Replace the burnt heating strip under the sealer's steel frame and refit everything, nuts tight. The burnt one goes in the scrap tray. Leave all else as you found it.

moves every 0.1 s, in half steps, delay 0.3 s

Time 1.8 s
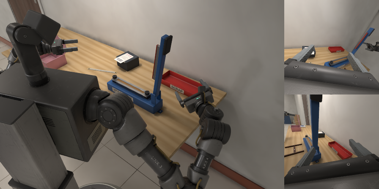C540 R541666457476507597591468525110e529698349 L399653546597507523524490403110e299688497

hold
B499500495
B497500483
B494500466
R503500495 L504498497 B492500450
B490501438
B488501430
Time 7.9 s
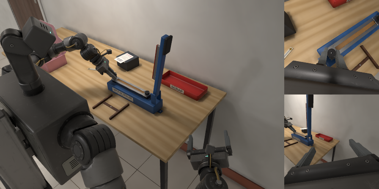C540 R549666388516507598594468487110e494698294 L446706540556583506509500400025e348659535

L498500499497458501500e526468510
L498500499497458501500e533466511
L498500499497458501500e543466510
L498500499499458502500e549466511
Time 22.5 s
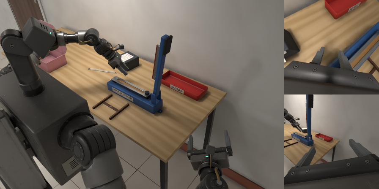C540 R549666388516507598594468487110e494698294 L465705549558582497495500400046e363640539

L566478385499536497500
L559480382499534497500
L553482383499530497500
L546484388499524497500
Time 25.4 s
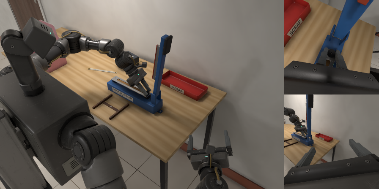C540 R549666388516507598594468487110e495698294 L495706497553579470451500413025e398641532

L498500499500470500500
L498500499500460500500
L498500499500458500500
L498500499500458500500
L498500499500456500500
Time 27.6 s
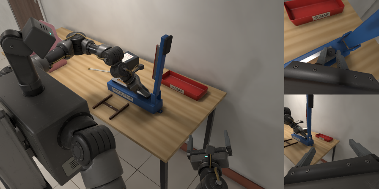C540 R549666388516507598594468487110e494698294 L495707498560579511518500402030e405642528

L511500513
L519496520
L526496503
L523496479
L485498469
L448498474
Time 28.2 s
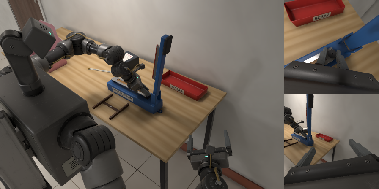C540 R549666388516507598594468487110e494698294 L496707499560580511518500402031e406642528

L440498492
L469498515
L521498528
L559500526
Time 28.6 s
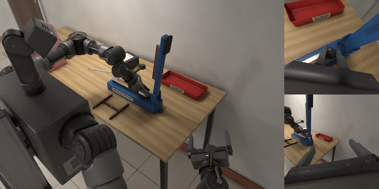C540 R550667389516507598594468487110e495698294 L495706498560579512519501402032e406642528

L558506502
L530506478
R498500503 L477502467
L439498473
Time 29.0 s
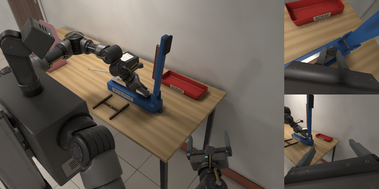C540 R549666387517507598594468486110e494698294 L496705499560579510517500401031e405642529

L436498492
R497498494 L468498517e464498516
L521498528e494498503
L559500526e527494488
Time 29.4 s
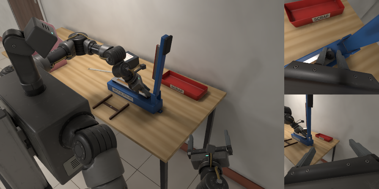C540 R550667389516507598594468487110e495698294 L495706498560579512519501402031e406642528

L558506502
L530506478
L480502466
L439498473
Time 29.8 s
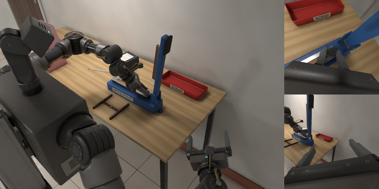C540 R549666387517507598594468486110e494698294 L495705499560579510517500401030e404642529

L438498493
L466498516
L524498527
L560500524
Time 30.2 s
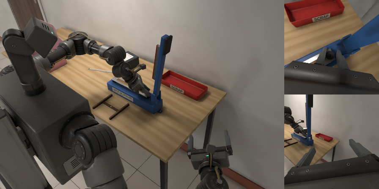C540 R550667389516507598594468487110e495698294 L495706498560579512519501402031e406641528

L558502502
R501500503 L528502479
L477500467
L439498473
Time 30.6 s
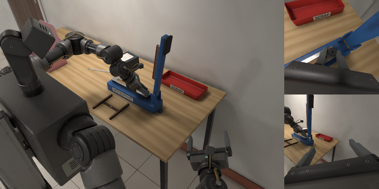C540 R549666388517507598594468486110e494698294 L496706499560579510517500401031e405642529

L438498493
L469498515
R500500496 L523500529
L560502524
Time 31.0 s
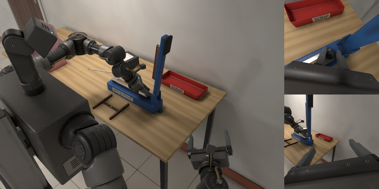C540 R550667389516507598594468487110e494698294 L495706498560579512519501402031e406642528

R503502504 L558502502
L528502479
L477500467
L441498474
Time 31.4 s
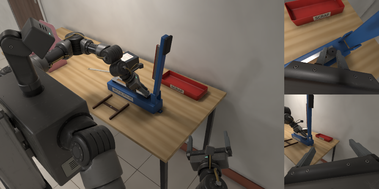C540 R549666387517507598594468486110e494698294 L496706499560579510517500401031e405643529

L439498491
L469498515
R500500496 L523498529e496494503
L559500526
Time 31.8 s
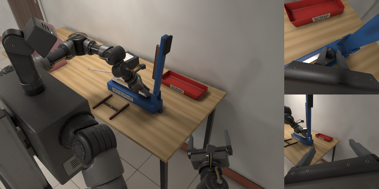C540 R550667389516507598594468487110e495698294 L495706498560579512519501402031e406643528

L558500502
L529500477
L477500467
R497498501 L441498474
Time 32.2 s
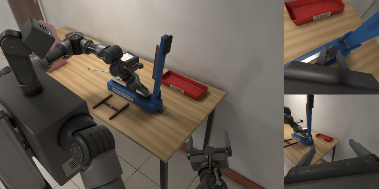C540 R549666387517507598594468486110e494698294 L496706499560580510517500401031e405642529

L439498491
L468498517
R500500496 L521498528
L559502526
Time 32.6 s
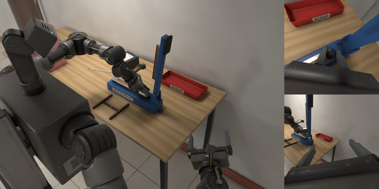C540 R550667389516507598594468487110e494698294 L495706498560579512519501402031e406642528

L558502502
L530502478
R500500504 L477500467
R498498499 L439498473
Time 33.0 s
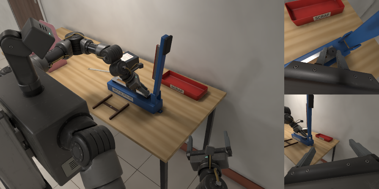C540 R549666387517507598594468486110e494698294 L496705499560579510517500401031e405643529

L437502497
L469502519
L524502531
L560502524
